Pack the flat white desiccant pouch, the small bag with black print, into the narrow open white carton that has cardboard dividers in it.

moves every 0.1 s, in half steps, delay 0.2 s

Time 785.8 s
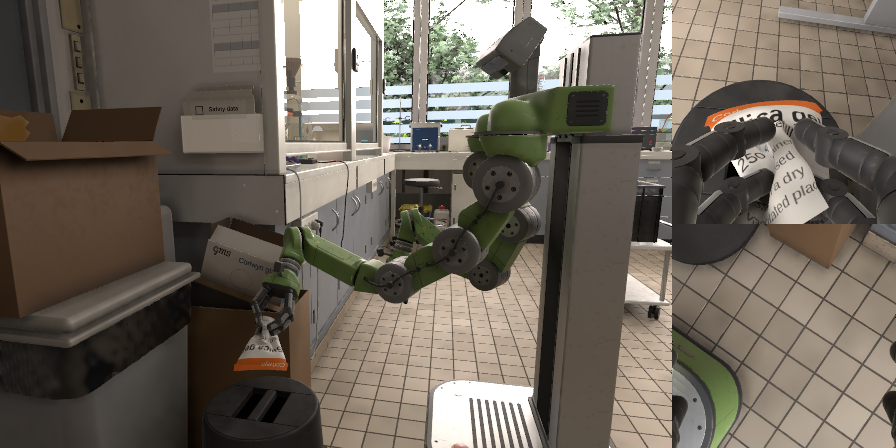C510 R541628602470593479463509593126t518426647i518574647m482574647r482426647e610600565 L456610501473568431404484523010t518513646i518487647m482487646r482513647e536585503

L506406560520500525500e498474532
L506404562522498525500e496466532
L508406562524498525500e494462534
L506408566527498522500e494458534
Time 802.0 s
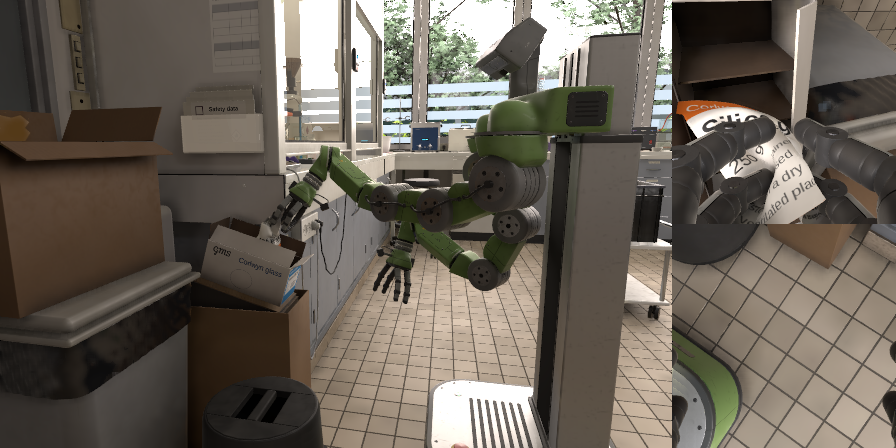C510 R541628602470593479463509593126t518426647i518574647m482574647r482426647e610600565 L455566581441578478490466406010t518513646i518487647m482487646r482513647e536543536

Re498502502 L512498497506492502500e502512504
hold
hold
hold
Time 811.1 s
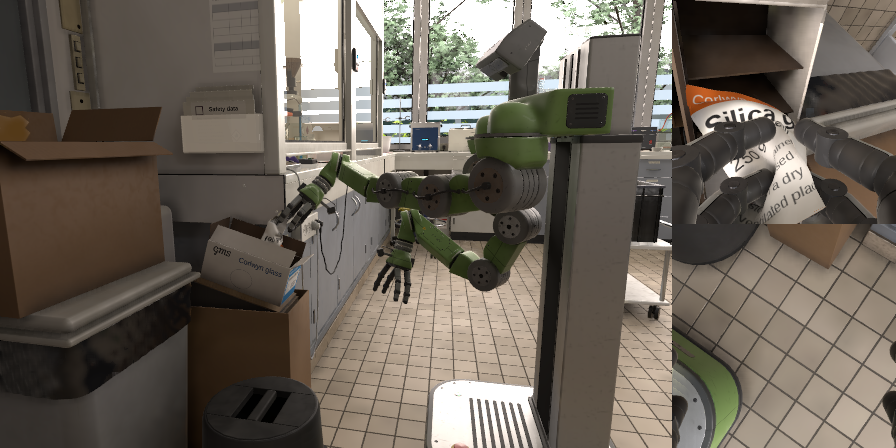C510 R541628602470593479463509593126t518426647i518574647m482574647r482426647e610600565 L459566585436568465506459409010t518513646i518487647m482487646r482513647e540536543

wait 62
L500492496500500502500
L498486494498500502500
L498484492
L498484492498500502500
L500490494
L502494496498500500500
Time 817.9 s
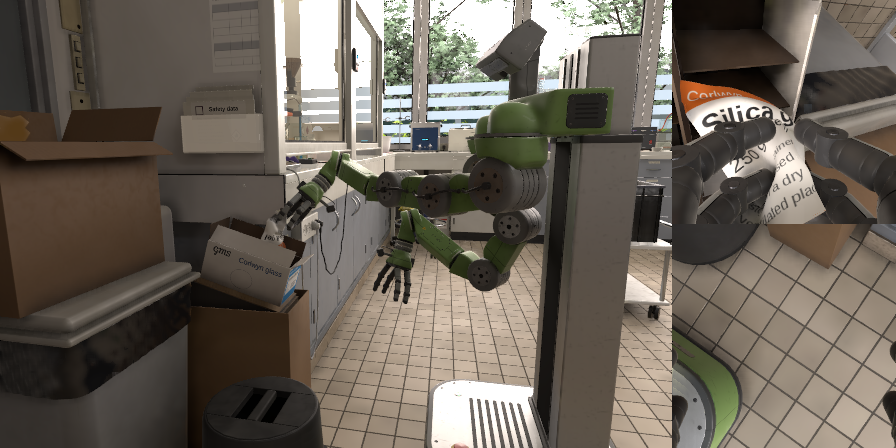C510 R541628602470593479463509593126t518426647i518574647m482574647r482426647e610600565 L459563585435567465507459409010t518513646i518487647m482487646r482513647e540535542

hold
hold
hold
hold
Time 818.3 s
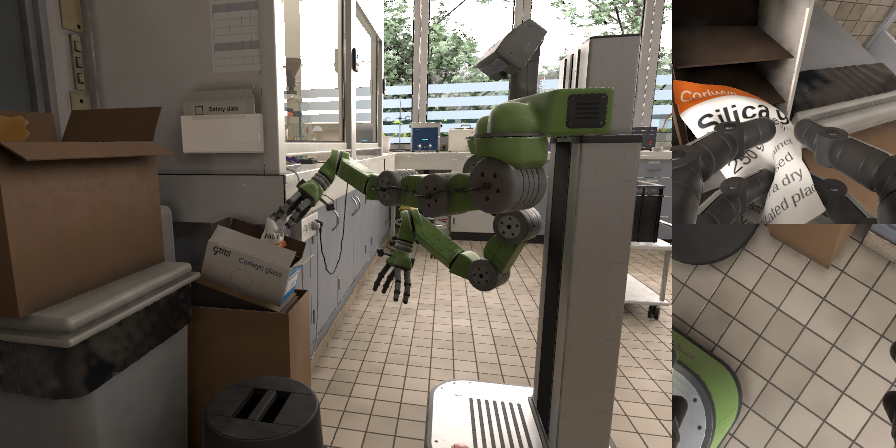C510 R541628602470593479463509593126t518426647i518574647m482574647r482426647e610600565 L459562584435567464507458410010t518513646i518487647m482487646r482513647e540534543

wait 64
L502500502496508502500
L502502508490516507500
L503504516487524509500
L503504518483526511500
L501510514485522509500
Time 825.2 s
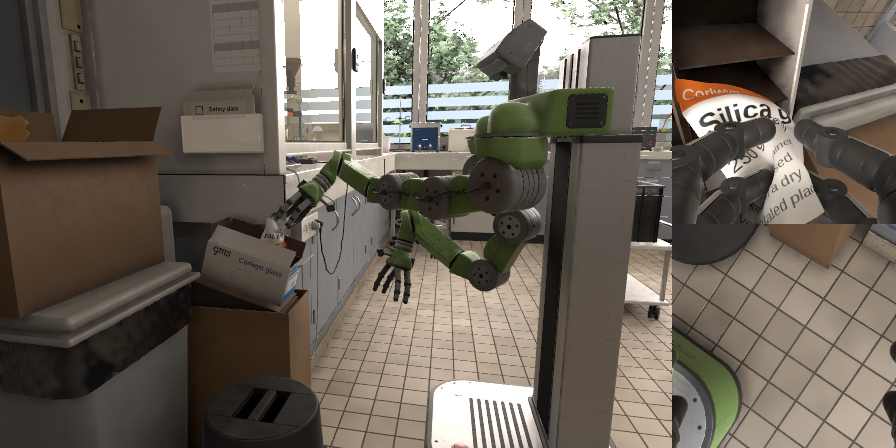C510 R541628602470593479463509593126t518426647i518574647m482574647r482426647e610600565 L459563585432565465503455411010t518513646i518487647m482487646r482513647e541538543

L496518508490514507500
L494520502496508502500
L496524498
L496520498
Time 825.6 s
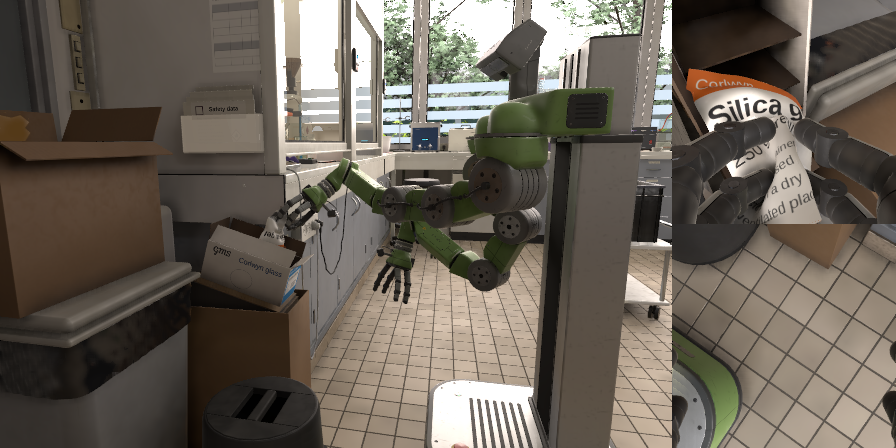C510 R541628602470593479463509593126t518426647i518574647m482574647r482426647e610600565 L458565589424557470492446416010t518513646i518487647m482487646r482513647e543545542

L498514498
L500506498
hold
hold
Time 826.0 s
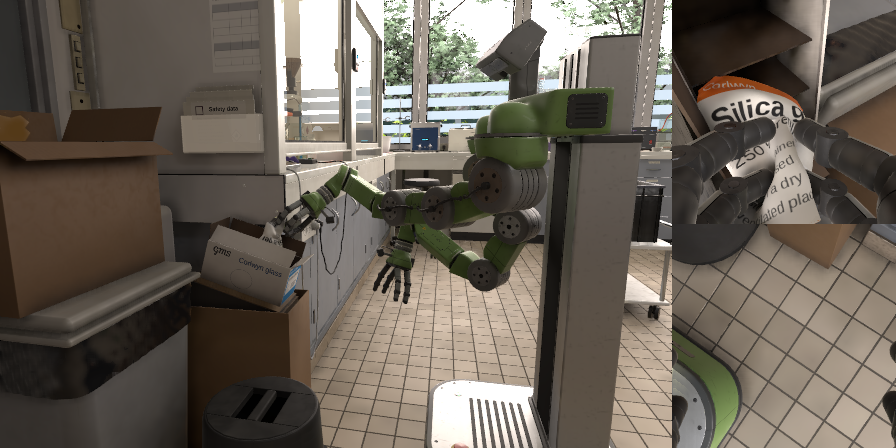C510 R541628602470593479463509593126t518426647i518574647m482574647r482426647e610600565 L457569589423557471491445417010t518513646i518487647m482487646r482513647e543547542

hold
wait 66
L502498496506494502500
L504500496510488503500
L508500496514482505500
